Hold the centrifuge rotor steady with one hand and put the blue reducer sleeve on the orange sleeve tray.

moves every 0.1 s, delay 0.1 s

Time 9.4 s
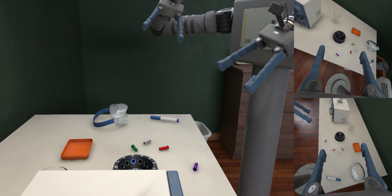C516 R514507483475565428405468503124e516498605 L556533409425567500478475594124e678510375

hold
L499500500
L495499497501499501500
L488497492502497504500
L480496486504495507500e495503500
L471494480505493510500e492504499
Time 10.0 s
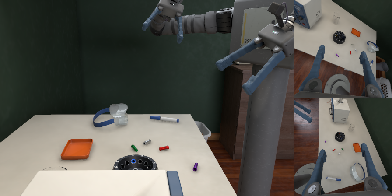C516 R514507483475565428405468503124e516498605 L555533408425566500477473594124e678511375

L463492474506491512500e488506499
L456491468506490515500e485509499
L452491464506490517500e482510499
L449491461505491519500e480511500
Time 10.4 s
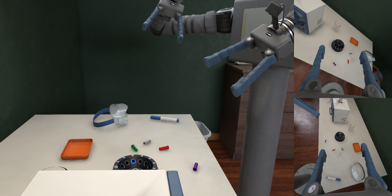C516 R514507483475565428405468503124e516498605 L543531400417556497472464589124e674513375

L447492460504492520500e477511500
L446494461503494521500e475512501
L447497465501496521500e472512501
L449502471499500520500e470511502
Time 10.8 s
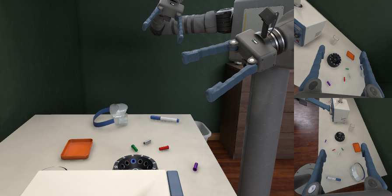C516 R514507483475565428405468503124e516498605 L525528387407537491473453584124e666516374

L452508481497504517500e468511503
L455515490494508514500e467510503
L459523500492512511500e466509504
L464531509491515507500e466507505
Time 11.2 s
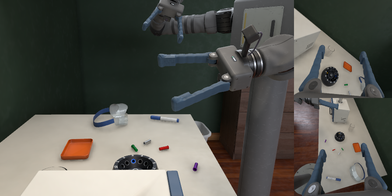C516 R514507483475565428405468503124e516498605 L508530379402517493486450585124e655519375

L471540517491518502500
L478548522490520498500
L485553523490521494500e469501506
L491557521490520490500e471500506
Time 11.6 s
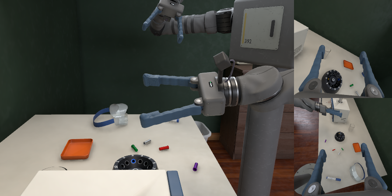C516 R514507483475565428405468503124e516498605 L497542384401512512506459591124e644521377

L498558518491519487500e473498505
L503557515491517485500e476496505
L507553510492515485500e478494504
L509546506492512486500e481494504
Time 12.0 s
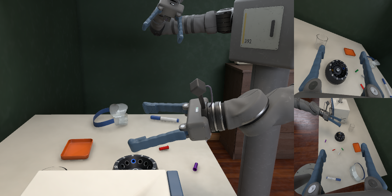C516 R514507483475565428405468503124e516498605 L495561390409526532523468592124e635521379

L510538503494509487500e485494503
L509529501495507489500e489495502
L507520500497504492500
L504511499
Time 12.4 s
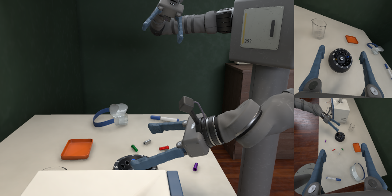C516 R514507483475565428405468503124e516498605 L498575392418541540529471591124e629520380

L502505499499501498500
hold
hold
hold
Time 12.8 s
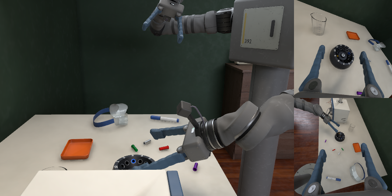C516 R514507483475565428405468503124e516498605 L500578392421545541530471591124e628520380

R497511492501504498460 L499500499498500499460
R493522484501508496460 L498501497497500498460
R490536473502512493460 L497502495495501497460
R487544467502515492500 L497503493494501496500
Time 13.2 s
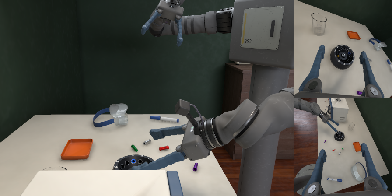C516 R513511480473566430405470508124e515500602 L499578391421547540530473591119e628519380

R486550463502517492460 L496501492493501495460
R486551461501518493460 L497501490492500494460
R486552460501518493460 L497499490492500494460
R486551460501518494460 L497500490493501495460
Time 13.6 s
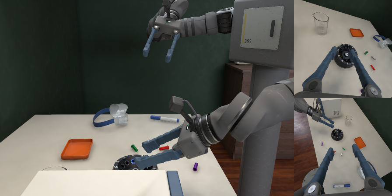C516 R508528467468571437406480526054e512506588 L498579388425555536529479593034e624515380

R486551460501518494460e499518451 L497500490493501495470
R486552460500518494473e499507452 L497500490493501495500
R485552460500519494500e499496453 L496500490492501494500
R485551460500519495500e500490451 L496501491493501494500
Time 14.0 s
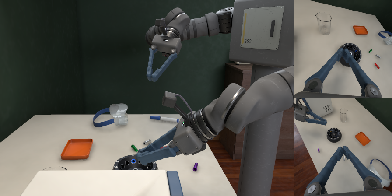C516 R503546454461574446412487545000e511512571 L497579385428562532529485594000e621510381

R484551461499519495500e502489448 L496502492493501494500
R485551461499520495500e506489446 L497503492493501494500
R484551463499521495500e509490443 L497504493493502495500
R485550465498522496500e513492441 L496506494493502495500
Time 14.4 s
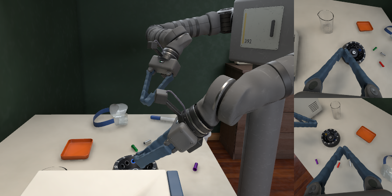C516 R498563440455577455424492564000e511509554 L496580382433569528530491595000e616506382

R485547469498522496500e517495443 L496509495493502494500
R486543474498522497500e520498447 L495511496493501494500
R488535480498521497500e520500454 L495511497493501495500
R491527486497518498500e518500463 L496511498494501495500
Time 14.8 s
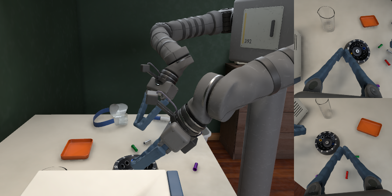C516 R493580430448579467442497582000e516507534 L494583381438575524532496595000e611504385

R493519492498514499500e514500474 L496510499495501496500
R495513496498510500500e510499482 L497509500
R497507498499506500500 L498506500
R499503499 L499503500499500499500
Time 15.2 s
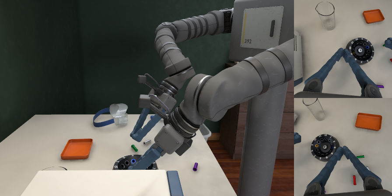C516 R491586427444579473456500590000e521508524 L493586380442579521533500594000e606504388

hold
L500500500
hold
hold
R499510497500501500500e505502493 L501512502
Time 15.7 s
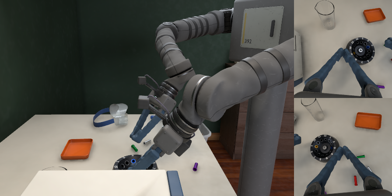C516 R491587427444579474458500591000e522507522 L493586380442579520533500594000e605504388

R499521493e509505487 L501523503
R499528493e511507485 L501531504
R500528495e510507487 L500530503
R500522495e509507489 L500523506500500501500
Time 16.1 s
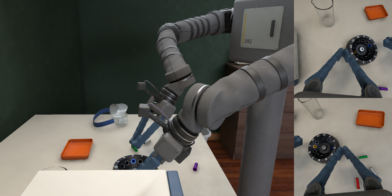C516 R491592425444579475458500591000e525509519 L493592381442579520533500594000e605508390

R501515492 L499516508
R500508491 L499508508
R500503492 L499504508
R500501495 L500501505
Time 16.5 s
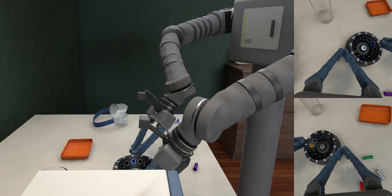C516 R491598423444579475458500591000e528511515 L493599383442579520533500594000e604512392

hold
hold
hold
hold
R501500496 L500501505
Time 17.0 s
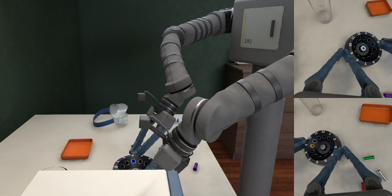C516 R490598422444579475459500591000e529512514 L493599384441579519532501595000e604512391

R501500495 L500501506
R501500494 L500501507
R501500493 L500501508
hold
hold
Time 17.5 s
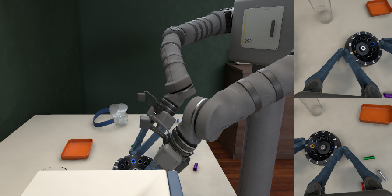C516 R490598422443579475460500591000e529512514 L493599383441579519532501595000e604512391

R500501493500496499500 L501501509501498499500
R497501493500492499500 L503501509501495499500
R494501492499487499500 L506501510501490500500
R491501492499484500500 L509501511501487500500
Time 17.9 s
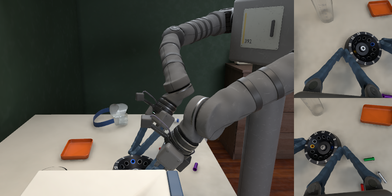C516 R489598422445579473456500590000e528512515 L494599383441579516527501596000e605510390

R490501491499481500500 L511502513502484500500
R490501490500480500500 L512502514502484499500
R490501489500480500500 L512502515502484499500
R491501488500480500500 L509502514501489499500
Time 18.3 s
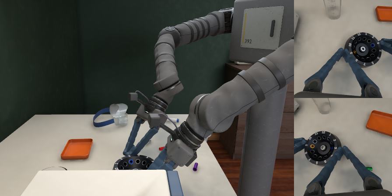C516 R485598421452579462439500579000e524512520 L498598384438578504507501600000e606500388

R494502489499485500500 L505502512501495499500
R499502490499491500500
hold
hold
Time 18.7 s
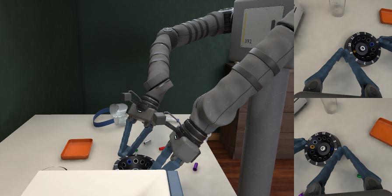C516 R482598420457579456428500569000e523513524 L500598385438579499499501600000e599489392

R505502493
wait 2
Le503507497
Le507511494
Le512516491
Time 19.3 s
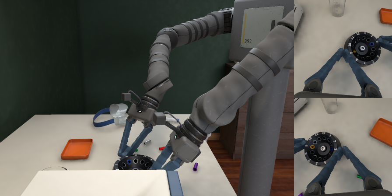C516 R482598419457579455428500569000e523513524 L500598385438579499499501600000e600489392

Le514520489
Le517524489
Le518528489
Le518530491
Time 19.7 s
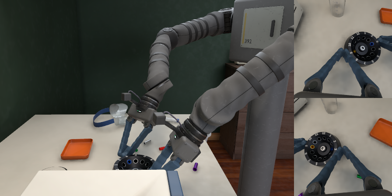C516 R482598419457579455428500569000e523513524 L500598385439579499499501600000e605494388

Le517531493
Le516532495
Le515533497
Le514533499
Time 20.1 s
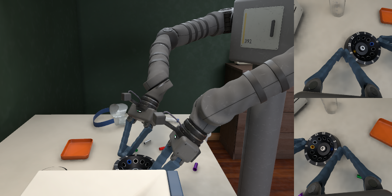C516 R482598419457579455428500569000e523513524 L500598385439579499499501600000e611504384

Le513534501
Le512534503
Le510533505
hold
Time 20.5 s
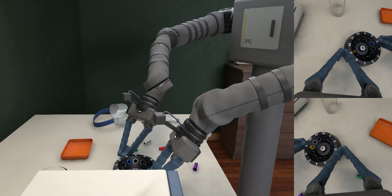C516 R482598419457579455428500569000e523513524 L500598385439579499499501600000e617514384

hold
hold
hold
hold
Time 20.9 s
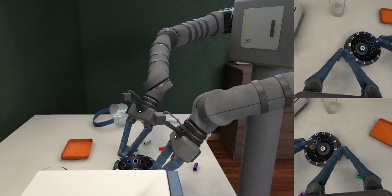C516 R482598419457579455428500569000e523513524 L500598385439579499499501600000e619520384

hold
hold
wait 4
R504502492500496500500 L499503508501499500500
R502502491500493500500 L501503509501495500500
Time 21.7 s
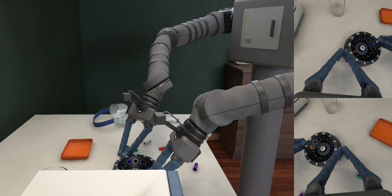C516 R482598419457579455428500569000e523513524 L500598385438579499499501600000e619520384

R500502489500489499500 L503503511500491500500
R499502487500485499500 L506503513500488500500
R498502486499483499500 L507503515501486500500
R498503485499482500500 L507503517501485499500
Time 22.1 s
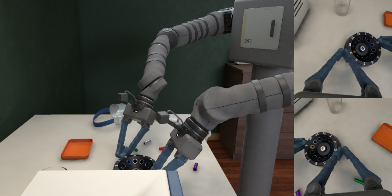C516 R480598418464579451420500560000e523514524 L502598386439578491487501599000e620520384

R498503484499481500500 L507503518501484499500
R498502483499481500500 L506503518501484499500
R500502484499483500500 L504503518501487500500
R502502485499487500500 L502503517501490500500
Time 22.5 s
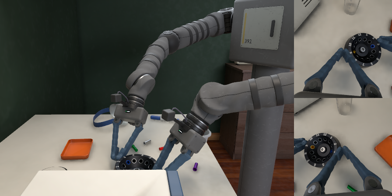C516 R477598415475579444409500541000e524516523 L505598388442579478466501594000e621522384

R504503488499492500500
L497503512501498499500
R508503492499498499500 L496503511
R508503493
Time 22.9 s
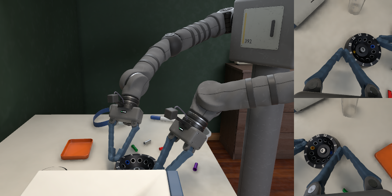C516 R476598413479579442406499533000e527519520 L507598390444579473458501591000e620523385

hold
hold
hold
R505503495 L498502507
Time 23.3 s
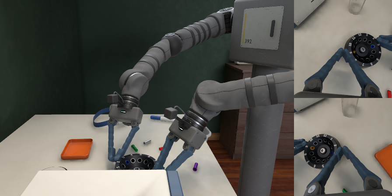C516 R476598413479579442406499533000e527519520 L507598390444579473458501591000e620523385

R502502498 L501501504
R499497500 L503497502
R496491502 L505490499
R495478503 L505478497
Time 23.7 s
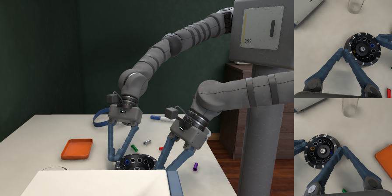C516 R476598413480579442405500532000e527519520 L507598391444579475459500591000e620523385

R496469504 L504469496501501500512
R504473505499501500500 L501472499503504501500
R512482507499502501500 L498480502506509501500
R524490509499504500500 L493487507509513502500
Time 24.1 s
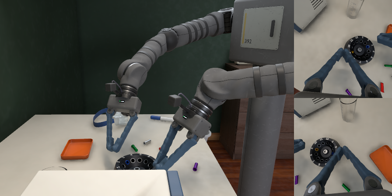C516 R476589414479578441406500533000e523514524 L508589390443579478461498592001e623518382

R532494509499504500500 L488488511511517504500
R536495507498504500500 L483489517512519505500
R538497505498504500500 L479491520513519506500
R539497503498504500500 L476493523513519506500
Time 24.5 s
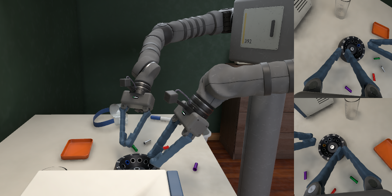C516 R486586417476577441407500538000e517508532 L504585394438578499480486597012e625517381

R539499502499504500500 L474496524514519507500
R539499498499504500500 L474500524513519508500
R538501495498505500500 L476505523513519508500
R533502491498505500500 L480509520512517507500
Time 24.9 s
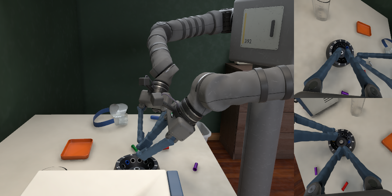C516 R499586417473576441409500542000e516507534 L495584402435572525504470595012e621520384

R527503489498505500500 L484510517511515507500
R516504487498504500500 L490510512508512506500
R508505488499503500500 L494509508506509505500
R502503492499502501500 L496506504
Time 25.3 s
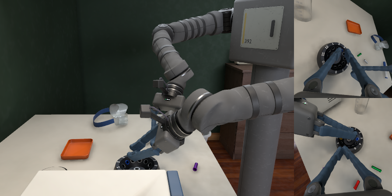C516 R508587413469575441412501547000e518509530 L490588407436563545522459589012e613528391

R499502496
hold
hold
hold
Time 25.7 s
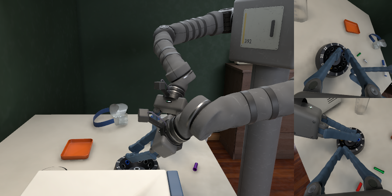C516 R508588412468574441412501548000e520511528 L490589408437561548525458587012e610530394

R497502498 L498503501500499500500
R493505497 L496507502500498501500
R490508496501501500500 L493511503499498501500
R489509496 L492511503499497501500
R492509496 L492509503
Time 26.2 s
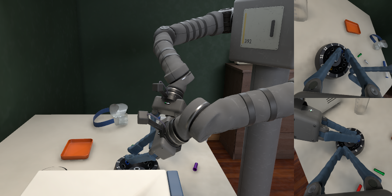C516 R506589411468574441413501549000e520512527 L489591409436561547524458588012e610531395

R494508497 L494507503
L496505502
hold
R500501500
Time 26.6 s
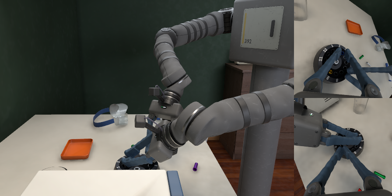C516 R504592410468575442413500549000e522513526 L486593410435561545523459588012e608532397

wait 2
R500502500
R500504500
R500507500
R500510500
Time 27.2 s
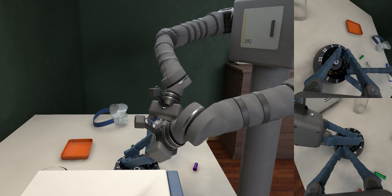C516 R504592410467574442413500549000e522514526 L486594410434561545523459588012e608532398

R500513500
R500516500
R500518500
R500519500
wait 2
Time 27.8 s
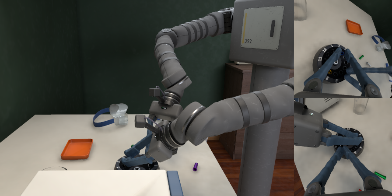C516 R504592410467574441413500549000e522514526 L486593410434561545523459588012e608532398

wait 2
R500520500 L498503500500499499500
L495506501
L493508503
L493509503
L494509502
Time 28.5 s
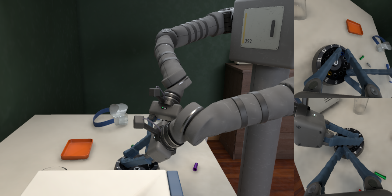C516 R504592410467574441413500549000e522514526 L485595411434561544522459589012e606533399

L494509503
L495508503
L496508502
L496507502
hold
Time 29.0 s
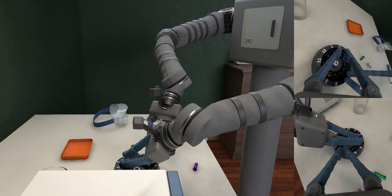C516 R504592410467574441413500549000e522515526 L485595411434561544521459589011e606533399

L496506502
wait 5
L496506502500501499497
hold
hold
hold
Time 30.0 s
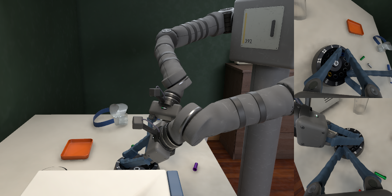C516 R504592410467574441413500549000e522515526 L485595410435562544521459589008e606533399

hold
hold
L497505503
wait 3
L497504502
L498503501
L499502500
L499501500
L500500499
L500499498
L501499498
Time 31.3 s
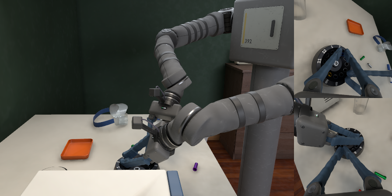C516 R504592410467574441413500549000e522514526 L485595411435562544522459589008e605532399

hold
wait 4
L499502499
hold
L498503499
